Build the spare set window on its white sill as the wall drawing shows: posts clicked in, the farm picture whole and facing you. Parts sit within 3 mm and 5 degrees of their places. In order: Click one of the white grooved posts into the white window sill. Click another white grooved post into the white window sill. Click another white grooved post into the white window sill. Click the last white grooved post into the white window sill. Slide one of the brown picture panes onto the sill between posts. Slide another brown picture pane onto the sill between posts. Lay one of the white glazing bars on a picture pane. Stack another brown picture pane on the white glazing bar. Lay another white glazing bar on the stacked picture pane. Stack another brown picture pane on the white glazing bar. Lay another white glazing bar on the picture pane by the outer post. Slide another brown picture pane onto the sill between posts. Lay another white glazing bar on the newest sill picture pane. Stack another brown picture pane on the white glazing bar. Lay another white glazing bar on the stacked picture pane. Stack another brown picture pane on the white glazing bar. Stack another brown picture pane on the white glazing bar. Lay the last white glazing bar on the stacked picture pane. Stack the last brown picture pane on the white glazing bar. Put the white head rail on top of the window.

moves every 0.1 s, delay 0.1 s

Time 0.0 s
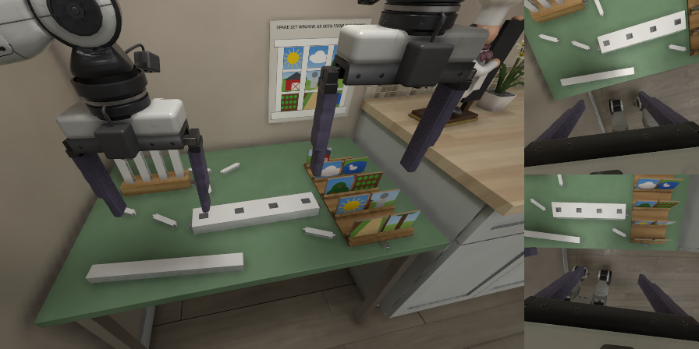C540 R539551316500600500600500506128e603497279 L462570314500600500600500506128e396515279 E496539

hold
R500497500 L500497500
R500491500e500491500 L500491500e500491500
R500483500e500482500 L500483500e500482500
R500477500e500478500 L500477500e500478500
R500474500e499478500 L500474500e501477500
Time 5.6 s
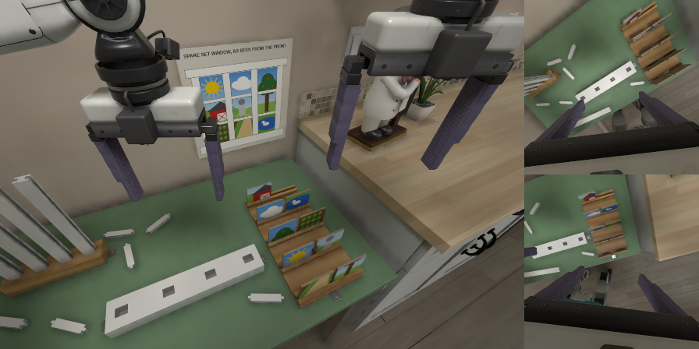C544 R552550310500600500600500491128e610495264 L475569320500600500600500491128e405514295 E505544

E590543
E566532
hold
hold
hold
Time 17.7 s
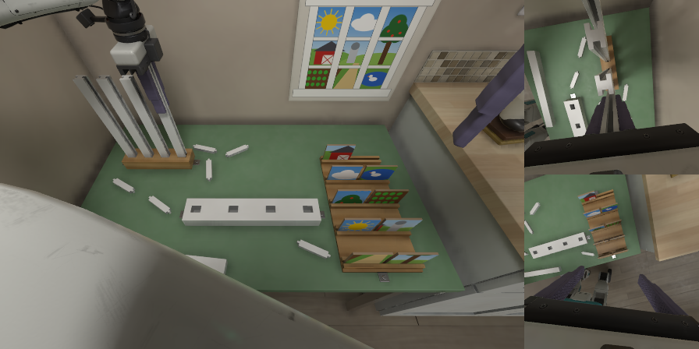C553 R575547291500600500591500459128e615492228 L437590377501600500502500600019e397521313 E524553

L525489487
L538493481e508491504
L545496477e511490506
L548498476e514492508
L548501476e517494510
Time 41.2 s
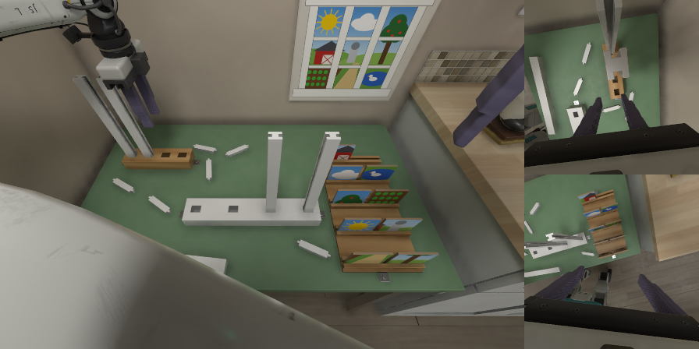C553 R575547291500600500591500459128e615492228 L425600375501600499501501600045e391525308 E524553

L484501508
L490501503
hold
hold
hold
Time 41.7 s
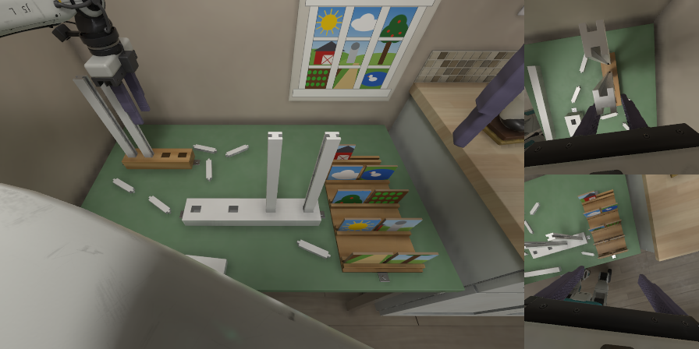C553 R575547291500600500591500459128e615492228 L420600377500600500501500600045e391525308 E524553

L494501500
L486502500
L480503499
L478503499
L481502500
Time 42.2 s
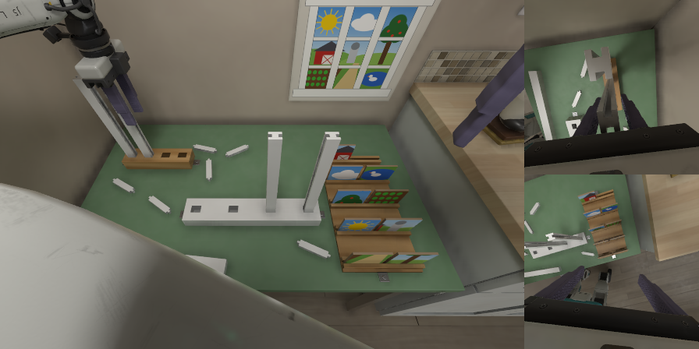C553 R575547291500600500591500459128e615492228 L412601377500600500501500600045e389527306 E524553

L487502500
L494501500
hold
hold
L500500500500501500460
L500500500500501500460
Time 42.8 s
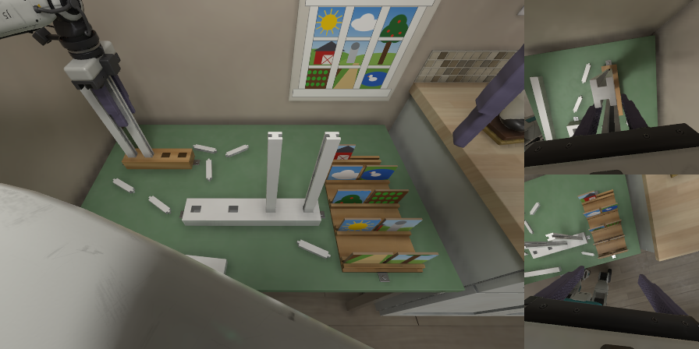C553 R575547291500600500591500459128e615492228 L409602377500600500501500600045e388527305 E524553

L499500501500500500460
hold
L500500500
L501500500500500500476
hold
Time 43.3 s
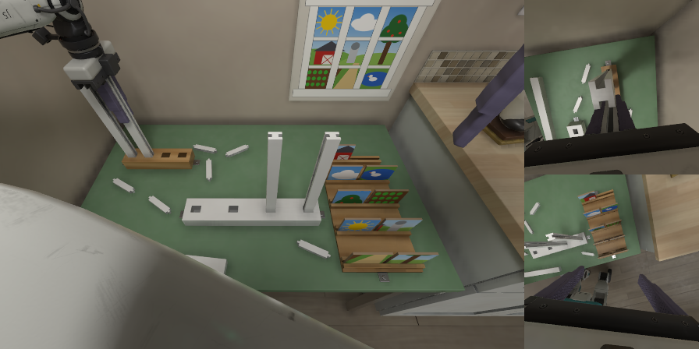C553 R575547291500600500591500459128e615492228 L408602377500600500501500600020e388527305 E524553

L500500500
hold
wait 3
L500493500
L500484500
L500475499
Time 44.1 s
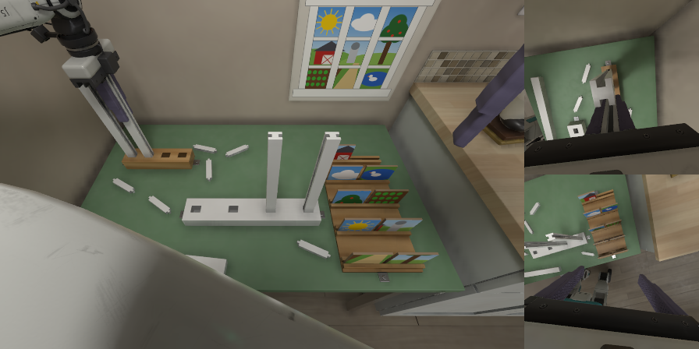C553 R575547291500600500591500459128e615492228 L409599377500600500501500600019e388527305 E524553

L501470499
L506473496
L513481492
L525489483
L536494476e495498494
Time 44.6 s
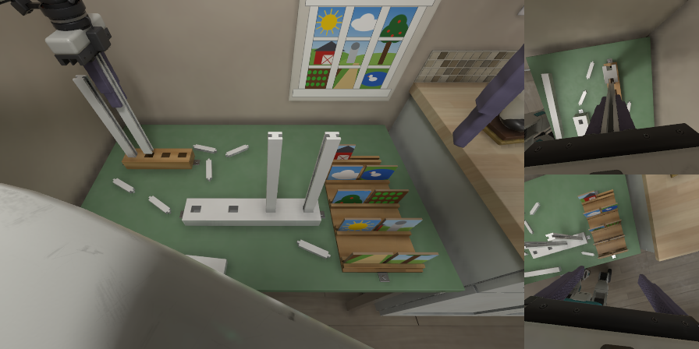C553 R575547291500600500591500459128e615492228 L415587373500600500501500600019e387525303 E524553

L542497471e496498495
L545499469e498498497
L546502469
L546502469
L546502469
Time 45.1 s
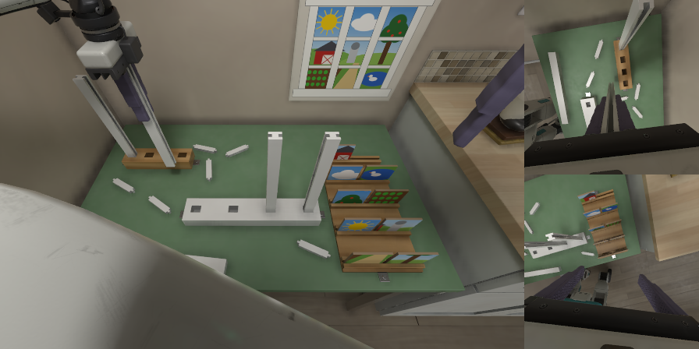C553 R575547291500600500591500459128e615492228 L438586357500600501501499600019e386524303 E524553

L546503469
L546503469
L546502469e515488513
L546503469e519485515
L545504470
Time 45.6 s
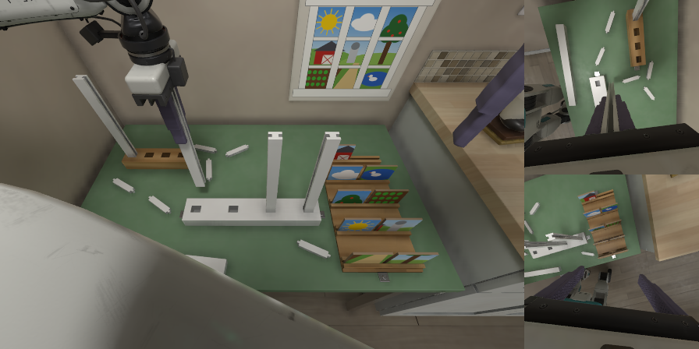C553 R575547291500600500591500459128e615492228 L463588340500600501501499600019e394518310 E524553

L543505471
L538505474
L529506480
L520507487
L510509494e508498504
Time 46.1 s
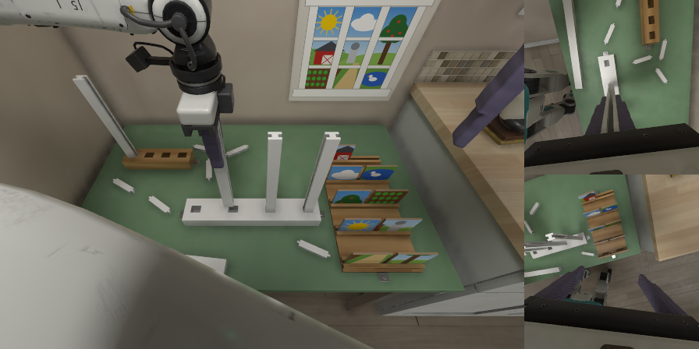C553 R575547291500600500591500459128e615492228 L481591327500600500501500600019e407514318 E524553

L503509498
L500505500
hold
hold
L500500500500499500500
L500500501
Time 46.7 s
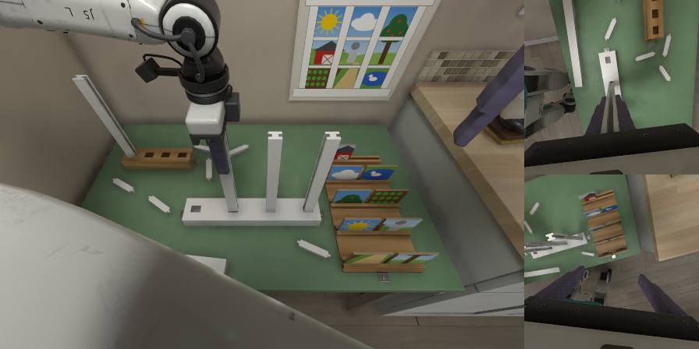C553 R575546291500600500591500459128e615492228 L482594327500600500501500600019e408514318 E524553

L499501501
L499503501
L500505500
L500505500
L500505499
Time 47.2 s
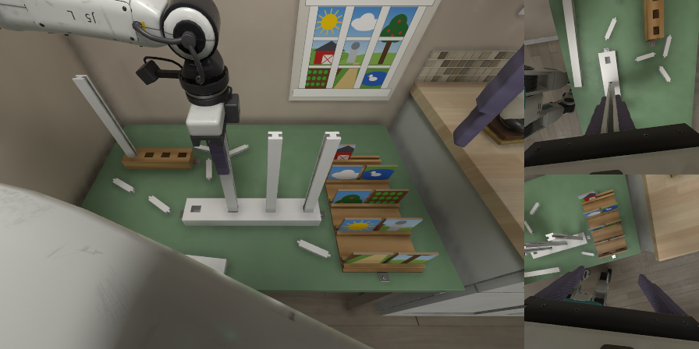C553 R575546291500600500591500459128e615492228 L482595327500600500500500600019e408515318 E524553

L500505500
L500506500
L500506500
L500505500
L500505500
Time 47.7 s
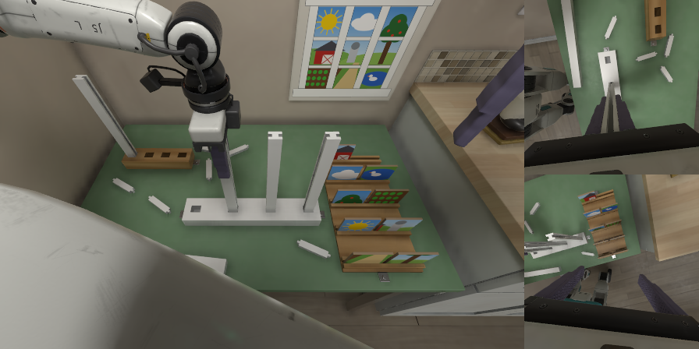C553 R575546291500600500591500459128e615492228 L482598327500600500501500600019e408516319 E524553

L500505500
L500505500
L500505500
L500505500
L500505500
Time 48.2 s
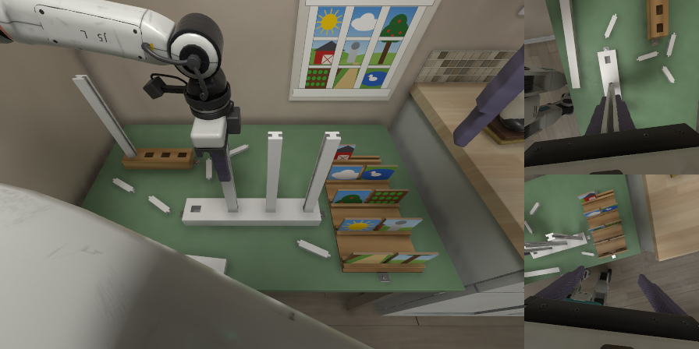C553 R575546291500600500591500459128e615492228 L482601327500600500501500600019e409517319 E524553

L500507500
L500509500
hold
hold
L500506501
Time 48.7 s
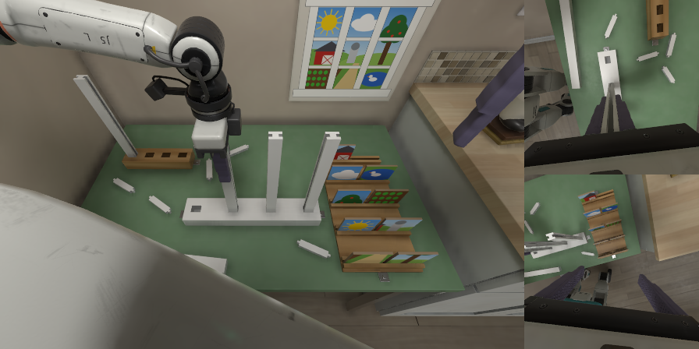C553 R575547291500600500591500459128e615492229 L482601327500600500501500600019e409518320 E524553

L500504501
L500501500
L500499500
hold
hold
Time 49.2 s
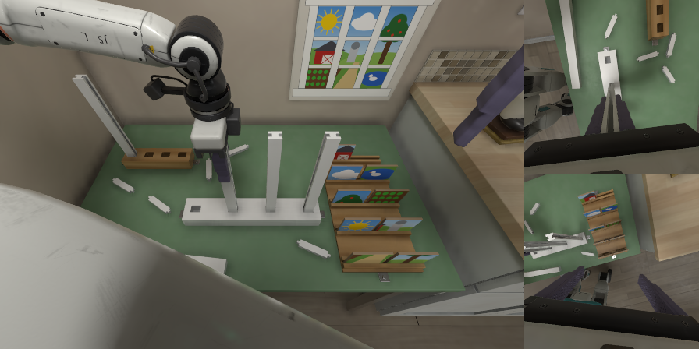C553 R575546291500600500591500459128e615492228 L482601327500600500501500600019e409517319 E524553

hold
L501499501500500499526
hold
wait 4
L500499500
hold
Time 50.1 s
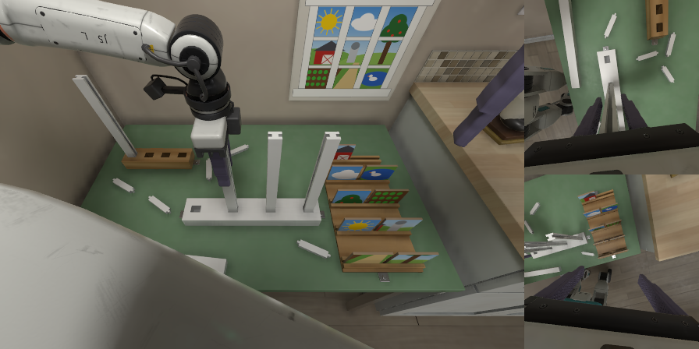C553 R575546291500600500591500459128e615492228 L482601327501600500500500600045e408517319 E524553

L496500499
L490499500
L484498501
L480497502
L478497506e483501488
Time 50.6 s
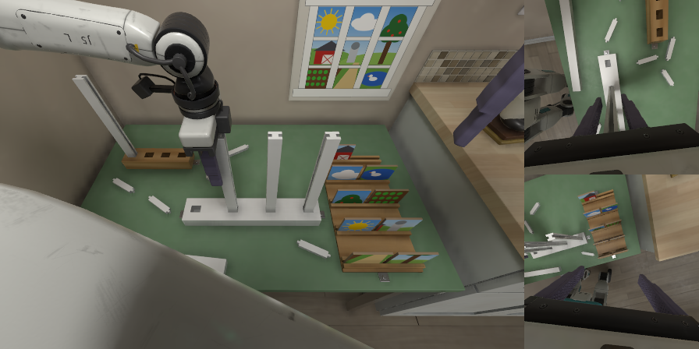C553 R575546291500600500591500459128e615492228 L476600327501600500501500600045e402519316 E524553

L477499513
L473500521
L465500527500500501500
L460500530
L458500531
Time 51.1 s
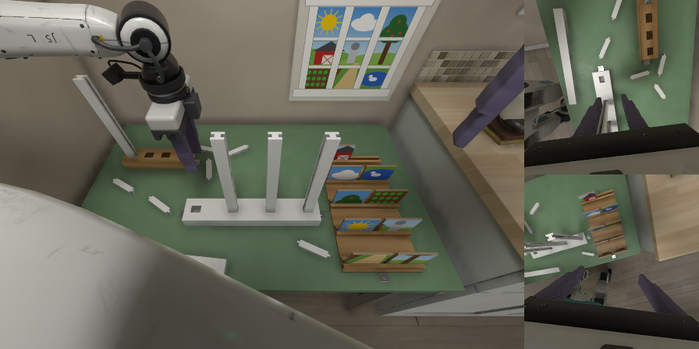C553 R575547291500600500591500459128e615492228 L459600339501600500501500600045e391523307 E524553

L458500531
L459499532
L459499532
L458500531e496501495
L458500531
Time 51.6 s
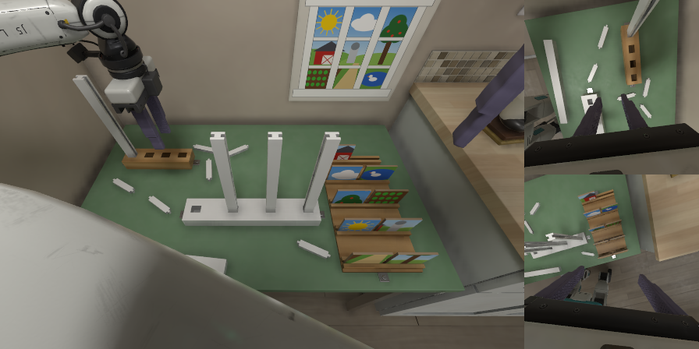C553 R575547291500600500591500459128e615492228 L436600357501600499501501600045e385527302 E524553

L458500532501500501500
L459501531
L460501530
L464501527
L470501522
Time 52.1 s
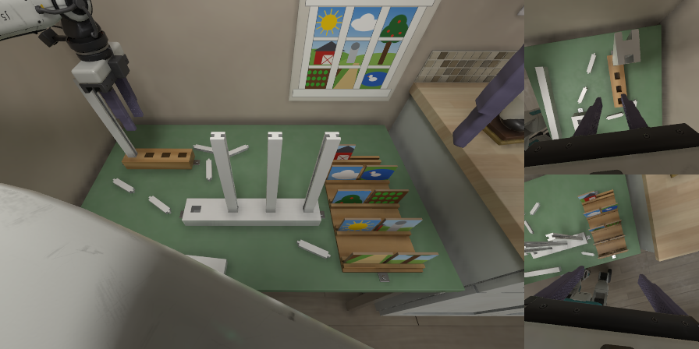C553 R575547291500600500591500459128e615492228 L414600373501600499501501600045e386527303 E524553

L478501515
L485501508
L491501503
hold
hold
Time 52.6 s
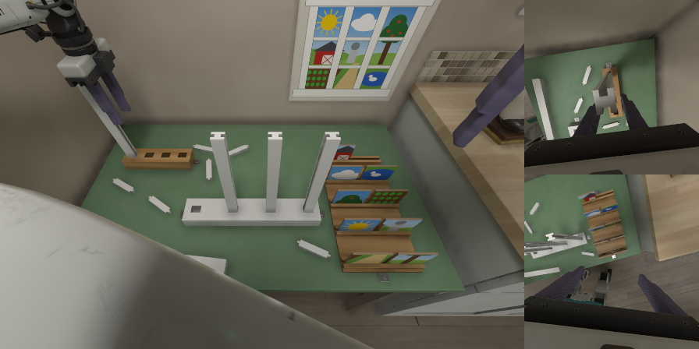C553 R575547291500600500591500459128e615492228 L406600377500600500501500600045e387527305 E524553

hold
hold
L494501500
L487502500
L481503500500501500500
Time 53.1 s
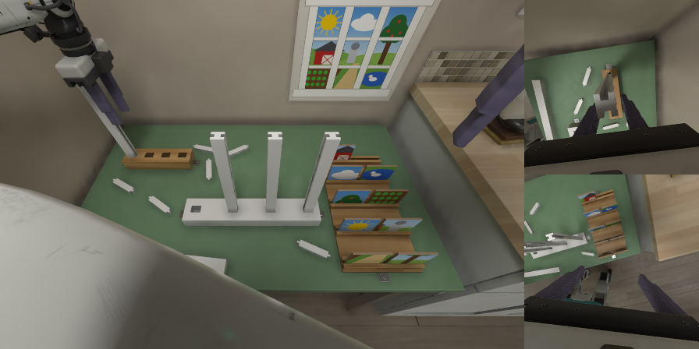C553 R575547291500600500591500459128e615492228 L403601377500600500501500600045e387528304 E524553

L479503500
L482503500e499498499
L488502500
L494500501
hold
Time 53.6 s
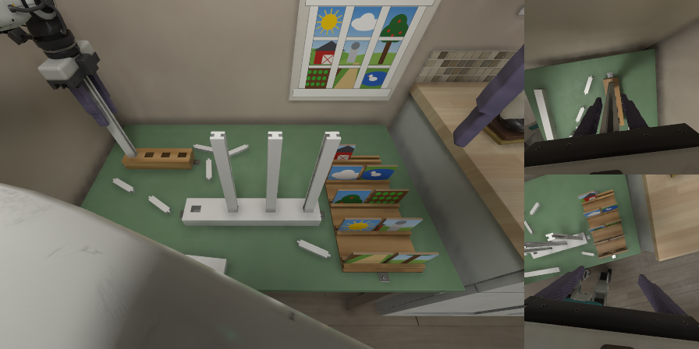C553 R575546291500600500591500459128e615492228 L395602377500600500502500600045e386527303 E524553

hold
L500500500500500500460
L499500500500500500460
L499500500500500500460
hold
L500500500500500500465
hold
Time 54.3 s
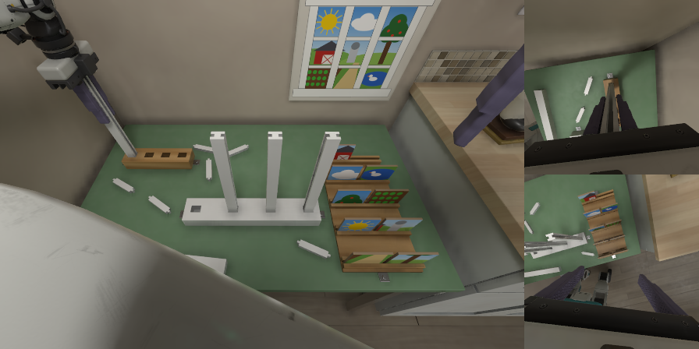C553 R575546291500600500591500459128e615492228 L395602377500600500502500600020e386527303 E524553

hold
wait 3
L500492500
L500483500
L500474500
L501470499
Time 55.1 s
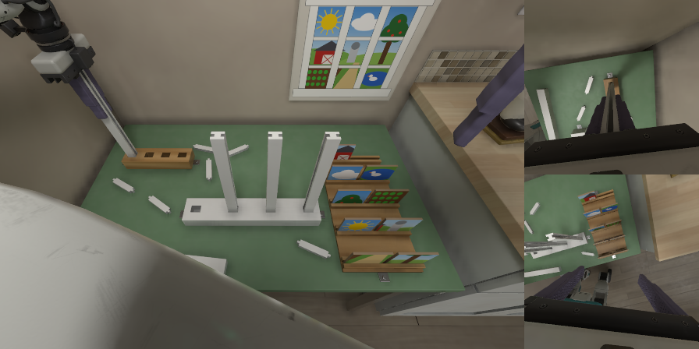C553 R575546291500600500591500459128e615492228 L395595378500600500502500600019e386526303 E524553

L506474495
L512482490
L524489480
L536494471
L541498466
